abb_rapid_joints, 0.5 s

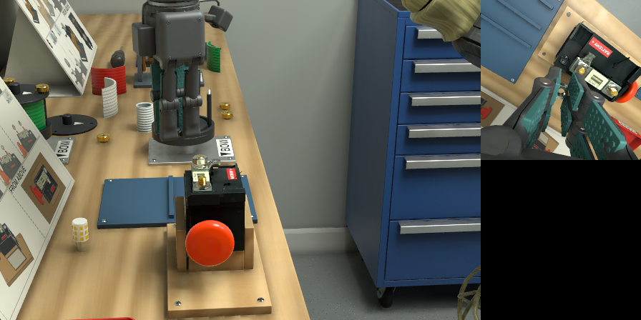R joints 127 26 61 89 -57 -82 -122, 787 -70 183, 0 0 -100, 12 99 0, 13. Torso joints 522. Camera 1192 810 525, -46 -81 -38, -87 49 0
MoveAbsJ [126.7,26.5,61.1,88.7,-56.8,-81.8,-121.7], vmax, fine, tool0;
g_MoveTo 12.5;
Set_torso [522.4];

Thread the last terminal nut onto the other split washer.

MoveAbsJ [122.2,21.4,67.7,86.7,-59.1,-83.1,-149.2], vmax, fine, tool0;
g_MoveTo 0.0;
Set_torso [523.2];
